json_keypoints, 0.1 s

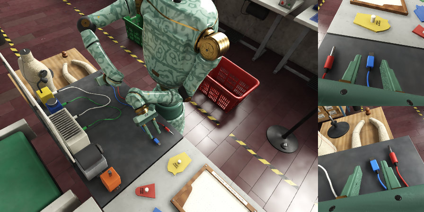R 370 -242 50, 0 -80 -60, -100 1 -1, 40. L 383 252 46, 5 80 -59, 100 -8 -1, 40. Base. Camera 776 573 922, -48 -39 -79, -72 69 9
{"right": {"points": [369.5, -146.0, 121.5, 399.7, -242.3, 50.0, 340.1, -242.0, 49.3]}, "left": {"points": [376.7, 155.7, 117.1, 412.7, 249.8, 45.4, 353.2, 254.3, 46.3]}, "base": [0.0, 0.0, 0.000]}

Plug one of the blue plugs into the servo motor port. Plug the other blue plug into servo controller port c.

{"right": {"points": [368.8, -146.3, 121.2, 399.8, -242.3, 49.7, 340.1, -242.5, 49.0]}, "left": {"points": [376.6, 155.6, 117.0, 412.5, 249.8, 45.4, 353.0, 254.3, 46.3]}, "base": [0.2, 0.0, 0.000]}
